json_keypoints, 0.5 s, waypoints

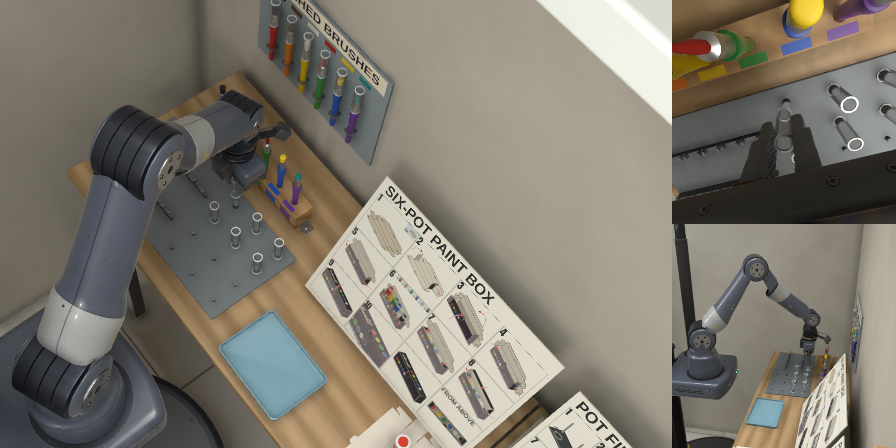R 509 161 94, 0 0 -100, -3 -100 0, 17. Base. Camera 8 -443 1509, 37 27 -89, 74 -66 11
{"arm": {"points": [509.4, 160.8, 213.6, 509.8, 179.5, 93.6, 508.7, 142.2, 93.6]}, "base": [0.0, 0.0, 0.000]}

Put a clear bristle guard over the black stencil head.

{"arm": {"points": [564.6, 256.9, 315.8, 564.8, 274.6, 195.8, 563.8, 239.3, 195.8]}}
